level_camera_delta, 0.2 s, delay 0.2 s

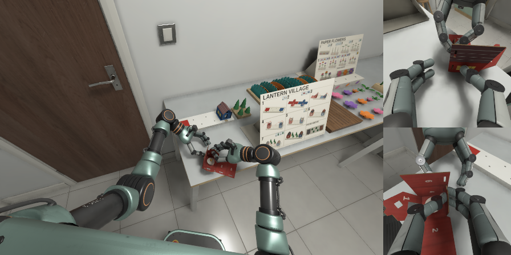R 106 599 354, -66 62 43, 46 -12 88, 0, tips 0 -6 144, 12 5 146, -12 5 146. L 63 614 382, 76 57 -30, -36 -1 -93, 50, tips 0 34 145, 12 -33 146, -12 -33 147. Base. Camera 657, 0 77 64, 100 0 0

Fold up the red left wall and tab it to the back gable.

R500501500t500512494i500486492m500492497 L493500502500500500501t500500501i500501500m500501500 B500500500
